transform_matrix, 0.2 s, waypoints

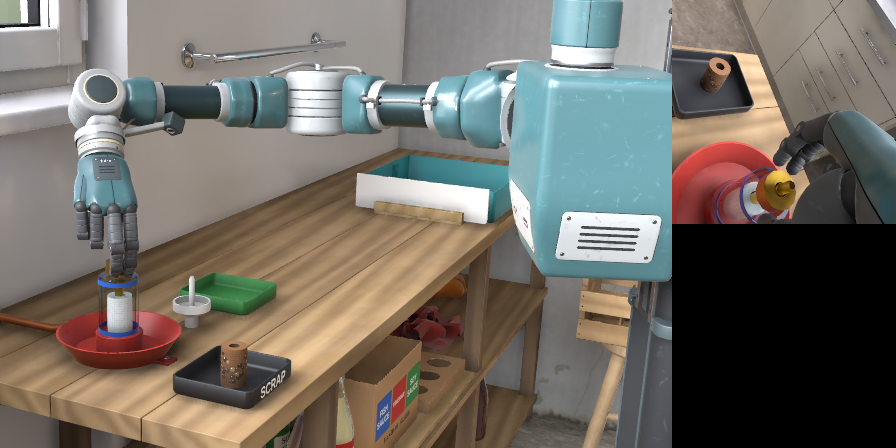R 604 -121 127, 1 0 -100, -35 94 0, 43, tips 15 18 124, 24 76 125, 6 76 125, -10 40 66, -22 39 60. Base. Camera 306 1106 502, 1 -97 -25, -100 -2 4
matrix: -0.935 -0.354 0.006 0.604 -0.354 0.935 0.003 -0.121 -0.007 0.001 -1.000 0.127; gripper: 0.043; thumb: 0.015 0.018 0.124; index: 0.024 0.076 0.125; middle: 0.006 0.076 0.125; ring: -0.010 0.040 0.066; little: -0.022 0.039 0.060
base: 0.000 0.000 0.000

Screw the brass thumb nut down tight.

matrix: -0.802 -0.598 0.007 0.604 -0.598 0.802 -0.006 -0.121 -0.002 -0.009 -1.000 0.128; gripper: 0.033; thumb: 0.015 0.021 0.124; index: 0.024 0.075 0.125; middle: 0.006 0.075 0.125; little: -0.021 0.039 0.060
